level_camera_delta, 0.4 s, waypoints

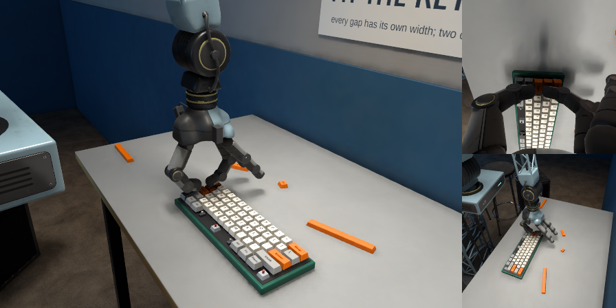R -53 397 694, 0 100 0, 84 0 55, 11, tips 0 -18 158, 30 123 158, 0 16 160, -30 122 159. Camera 437, 0 42 91, 100 -1 0

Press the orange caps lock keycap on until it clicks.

R501502501501500499489t500507500i500501499m500492500r500502498
